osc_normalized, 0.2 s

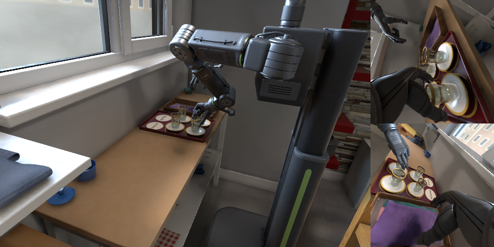R 436 -332 151, 0 0 -100, 57 82 0, 70, tips 13 -2 105, 20 80 106, 6 81 105, -8 34 55, -18 33 50. L 358 -57 73, 47 33 -82, -57 82 0, 69, tips 12 2 105, 20 -80 105, 6 -79 105, -8 -34 55, -18 -33 50. Base. Camera 107 874 514, 28 -86 -43, -94 -34 5

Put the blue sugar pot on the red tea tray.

[0.000, 0.000, 0.000, 0.000, 0.000, 0.000, -0.73, 0.000, 0.000, 0.000, 0.000, 0.000, 0.000, 0.000, 0.000, 0.000, 0.000, 0.000, 0.000, 0.000, 0.000, 0.000, -0.003, -0.008, 0.034, 0.000, 0.000, 0.000, -0.71, 0.000, 0.000, 0.000, 0.000, 0.000, 0.000, 0.000, 0.000, 0.000, 0.000, -0.003, 0.009, 0.000, 0.000, 0.000, 0.000, 0.000, 0.000]
